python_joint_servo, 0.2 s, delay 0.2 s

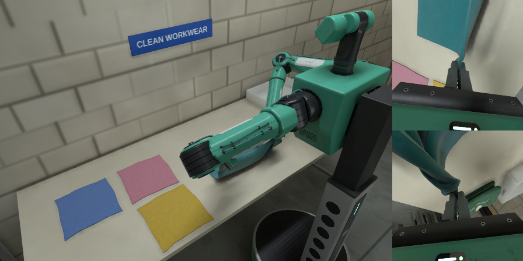R joints 87 -6 -128 114 -95 96 -130, 330 -63 121, 15 -64 -75, 93 -17 33, 4. L joints 65 89 -114 142 25 -56 -14, 324 368 122, 35 0 -94, -94 -1 -35, 3. Torso joints 755. Base. Camera -400 973 1025, 69 -44 -58, -57 -82 -5
right.servo_j([1.518, -0.107, -2.227, 1.984, -1.659, 1.681, -2.267])
right.gripper.move(0.004)
left.servo_j([1.141, 1.548, -1.984, 2.481, 0.442, -0.982, -0.241])
left.gripper.move(0.003)
torso.move(0.755)
base.move(0.000, 0.000, 0.000)

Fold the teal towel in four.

right.servo_j([1.427, -0.187, -2.314, 2.023, -1.781, 1.670, -2.040])
right.gripper.move(0.002)
left.servo_j([0.980, 1.532, -2.100, 2.466, -0.010, -0.940, 0.032])
left.gripper.move(0.001)
